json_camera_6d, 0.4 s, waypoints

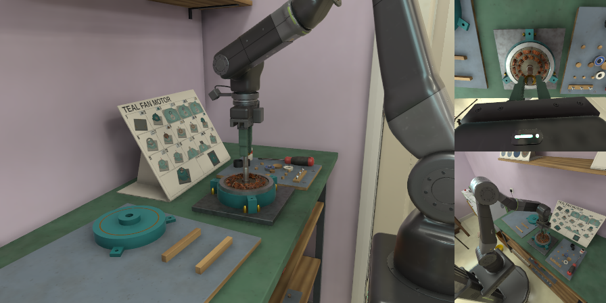R 49 -4 913, 2 96 28, 35 -27 90, 24. Base. Camera 403, -3 -96 -28
{"arm": {"position": [0.049, -0.004, 0.913], "rotation": [-0.938, -0.078, 0.338, 0.346, -0.274, 0.897], "gripper": 0.024}, "base": [0.000, 0.000, 0.000]}

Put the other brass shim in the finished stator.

{"arm": {"position": [0.050, 0.025, 0.921], "rotation": [-0.938, -0.080, 0.337, 0.346, -0.275, 0.897], "gripper": 0.000}, "base": [0.000, 0.000, 0.000]}
